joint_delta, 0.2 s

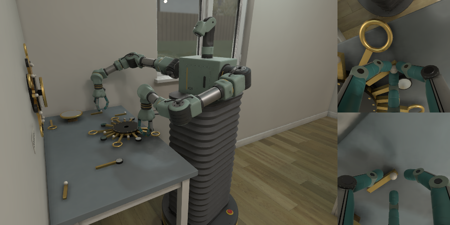R joints -34 98 3 66 -91 76 33, 316 -720 881, 0 0 -100, -16 99 0, 42, tips 0 -29 147, 25 14 146, -25 15 146. L joints 72 -10 -88 96 -149 119 149, 342 -157 878, 1 -1 -100, 10 100 -1, 9, tips 0 13 145, 11 -6 145, -10 -6 146. Torso joints 377. Base. Camera 1022 684 1404, -67 -66 -35, -70 71 1

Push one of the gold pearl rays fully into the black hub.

R499500501500501500500499t500500500i500499500m500499500 L492499505499487498523491t500487493i482509489m517510488 B500500500
